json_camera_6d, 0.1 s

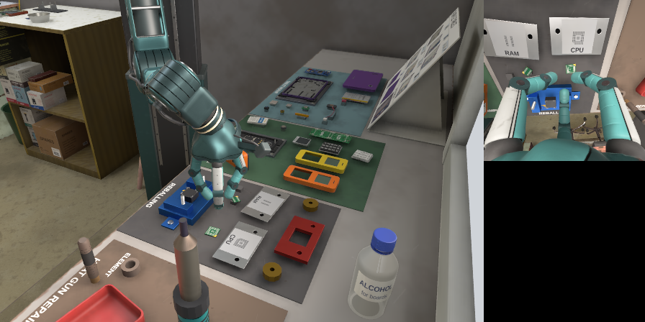R -46 68 716, 0 88 47, -83 27 -49, 27, tips 0 -22 152, 19 11 152, -19 11 152. Base. Camera 518, 0 -85 -53
{"arm": {"position": [-0.046, 0.068, 0.716], "rotation": [0.558, 0.393, -0.730, -0.830, 0.266, -0.491], "gripper": 0.027, "thumb": [0.000, -0.022, 0.152], "index": [0.019, 0.011, 0.152], "middle": [-0.019, 0.011, 0.152]}, "base": [0.000, 0.000, 0.000]}

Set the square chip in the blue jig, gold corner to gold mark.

{"arm": {"position": [-0.055, 0.102, 0.718], "rotation": [0.609, 0.414, -0.676, -0.793, 0.315, -0.521], "gripper": 0.028, "thumb": [0.000, -0.023, 0.152], "index": [0.019, 0.011, 0.152], "middle": [-0.019, 0.011, 0.152]}, "base": [0.000, 0.000, 0.000]}
